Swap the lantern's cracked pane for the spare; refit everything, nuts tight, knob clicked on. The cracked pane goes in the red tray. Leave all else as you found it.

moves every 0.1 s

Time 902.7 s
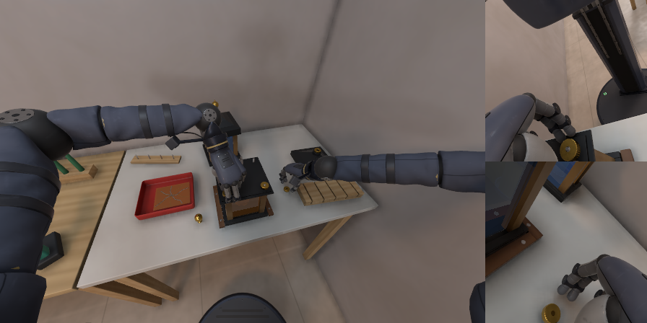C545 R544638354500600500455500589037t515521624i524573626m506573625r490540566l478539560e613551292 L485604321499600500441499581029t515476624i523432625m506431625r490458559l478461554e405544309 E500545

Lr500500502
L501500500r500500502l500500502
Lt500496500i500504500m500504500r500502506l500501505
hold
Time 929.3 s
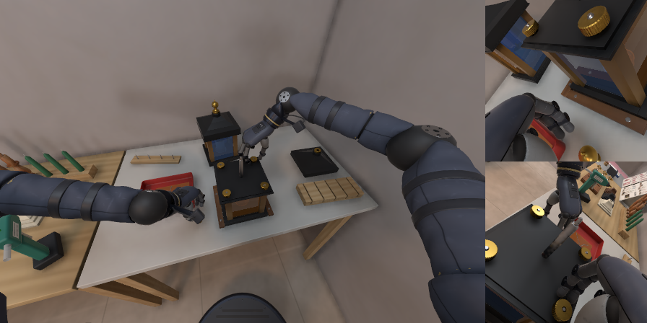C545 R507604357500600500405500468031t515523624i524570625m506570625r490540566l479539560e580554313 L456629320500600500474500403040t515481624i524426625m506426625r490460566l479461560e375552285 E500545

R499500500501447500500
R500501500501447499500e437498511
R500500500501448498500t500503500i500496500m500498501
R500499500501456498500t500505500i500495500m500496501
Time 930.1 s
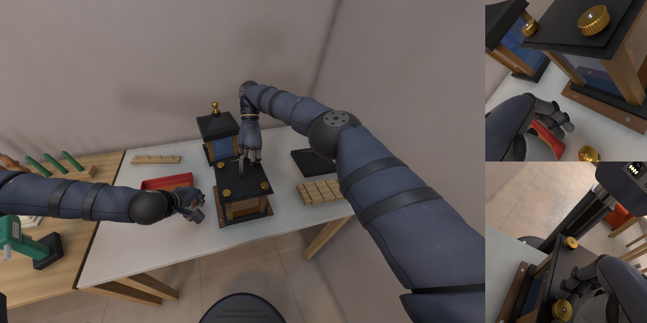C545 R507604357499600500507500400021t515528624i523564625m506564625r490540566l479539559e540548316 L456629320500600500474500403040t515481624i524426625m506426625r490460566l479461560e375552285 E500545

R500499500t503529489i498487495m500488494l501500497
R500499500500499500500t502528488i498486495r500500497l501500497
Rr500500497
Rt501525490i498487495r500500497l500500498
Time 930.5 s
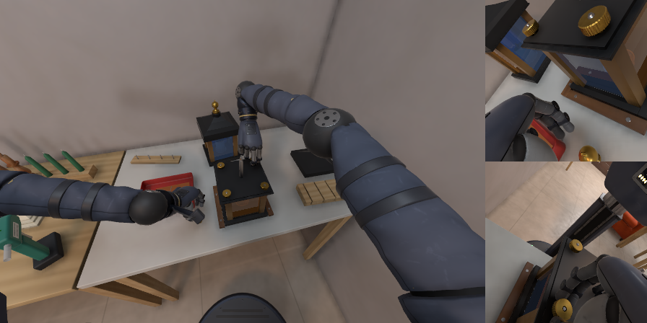C545 R507604357499600500513500401017t516531623i523563625m506563624r490540562l479539556e538547316 L456629320500600500474500403040t515481624i524426625m506426625r490460566l479461560e375552285 E500545

Rt501523492i499488496m499490496r500500497l500500498
Rt501521492i499489496m499491496l500501498
R500498499t500518494i499491497m500493497r500501497l500501498
R500497499t500516495i498492498m500494498l500501498
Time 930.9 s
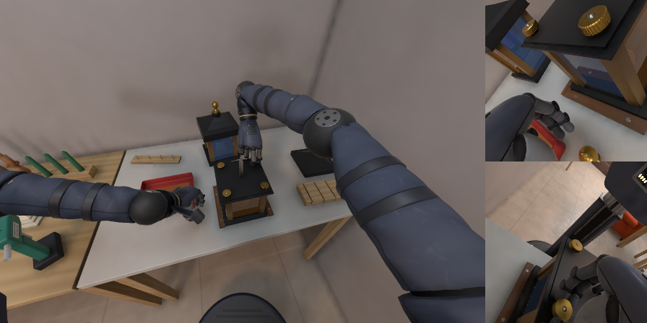C545 R507604357500600500513500401018t516530624i524563625m506563624r490541558l479540553e538547316 L456629320500600500474500403040t515481624i524426625m506426625r490460566l479461560e375552285 E500545

Rt500514496i498493498m500495498l500501498
Rr500501499
R500498499t500513496i499493498m500495498l500501499
Rt500514496r499501499
R500498499500512500500t500517495i499490497m500492497r499501499
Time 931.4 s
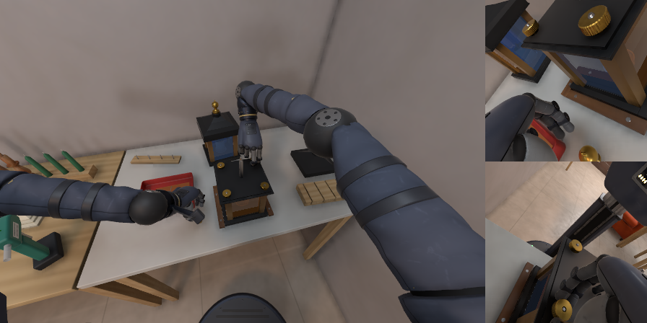C545 R507604357500600500511500401018t515530624i524563625m506563625r490542557l478542551e538547316 L456629320500600500474500403040t515481624i524426625m506426625r490460566l479461560e375552285 E500545

R500498499500532500500e530503505
R500498499500547500500
R500498499500552501500
R500498499500553501500t502515496i498492498m500493498r500501499
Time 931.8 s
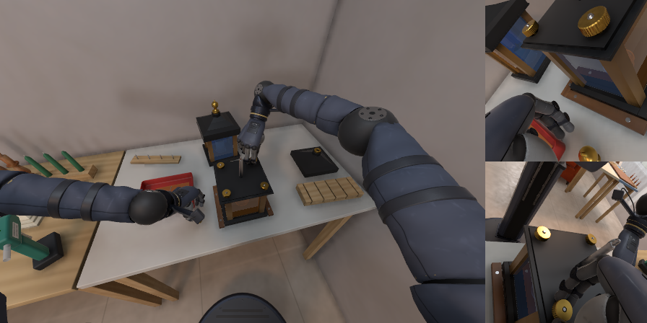C545 R507604357500600500455500411018t514530624i524562625m506563625r490542556l478542551e556547317 L456629320500600500474500403040t515481624i524426625m506426625r490460566l479461560e375552285 E500545

R500498500500554501500t502514496i498493498m500494498
R500498500500554500500t503513496
R500498500500553500500t502511497i499494498m500496498e552485482
R500498500500552501500t502509498i499495499m500496499
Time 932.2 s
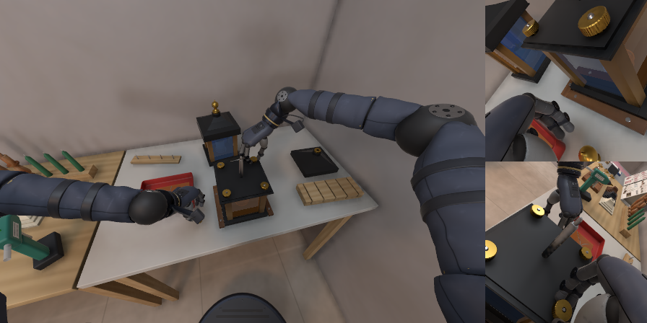C545 R507604357501600500403501477018t514530624i524563625m506563625r490543556l478542551e581543312 L456629320500600500474500403040t515481624i524426625m506426625r490460566l479461560e375552285 E500545

R500498500500552501500i499496499e531470481
R500498500500549501500t502508498m500497499
R499499500501544501500t502507499i499496499e498449484
R499499500501540500500t502504499i500497499m500498499r500500501l501500501
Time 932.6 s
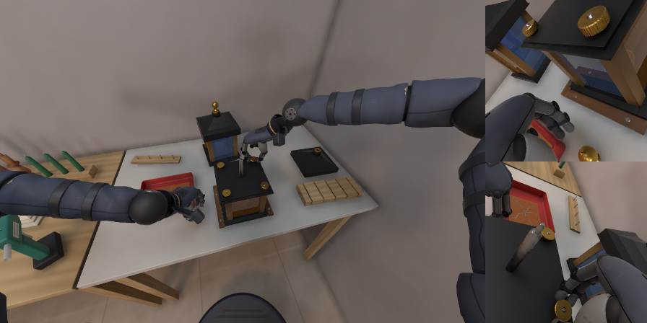C545 R507604357500600500410500544019t514529624i524563625m507564625r490543556l478542551e588528304 L456629320500600500474500403040t515481624i524426625m506426625r490460566l479461560e375552285 E500545

R499498500500533500500t502503499i500498499m500499499r500499503l501499502
R500499500500525500500r500499504l501499503
R501499500500519500500r500499504l500499503e463465490
R501499500500517500500t502509498i499497499m499496499e476480493
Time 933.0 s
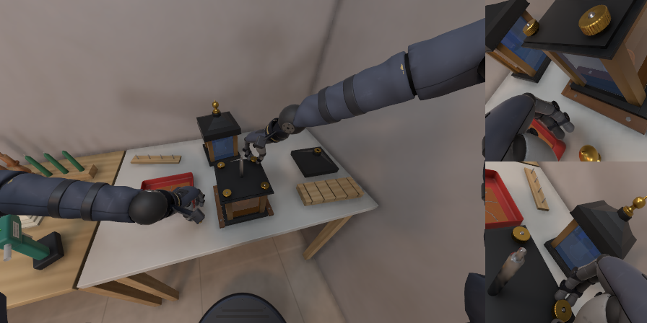C545 R507603357500600500429500570020t515528624i524563625m507564625r490542560l479541554e573507299 L457629320500600500474500403040t515481624i524426625m506426625r490460566l479461560e375552285 E500545

R500499500499517500500t503514496i499493498m499493498r500499500e486490496
R500499500500518500500t503521493i498489497m499490496r500500498l500500499e489493498
R500500500500522500500t503521493m500490496l501501498e493496500
R500500500500529500500t502519494r500501497e501506505
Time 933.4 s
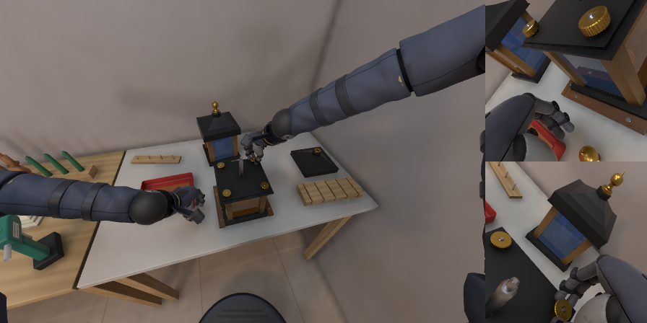C545 R507604357500600500455500589017t515530624i524562625m506563625r490542559l478541553e568504299 L457629320500600500474500403040t515481624i524426625m506426625r490460566l479461560e375552285 E500545

R500499500500534500500t502516495i498490497m500492497l500501498e506515509
R500499500500539500500t502514496i498492498m500494498r500501498e504522514
R500499500500546500500t502512497i499493498m500495498l500500498e497530520
R500499500500551500500t502510497i499494498m500496498r500501499e490538524
